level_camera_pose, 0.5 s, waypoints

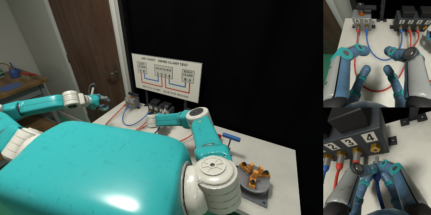R -9 662 858, 26 56 79, 20 77 -61, 4, tips 0 -2 120, 5 0 122, 0 15 122, -15 0 122. L -345 503 821, 44 55 71, 79 -61 -3, 37, tips 0 25 123, 25 0 123, 0 -25 123, -25 0 123. Base. Camera 719, -2 55 83, 100 4 0
R498666465526556579520577439004t500500500i500500500m500500500r500500500 L414626455544555571579439497037t500500500i500500500m500500500r500500500 B500500500

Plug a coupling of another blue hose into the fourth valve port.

R498667467526553580522578441000t500522482i465500465m502466471r534502473 L414626455545555571579439497037m500499500 B501500500
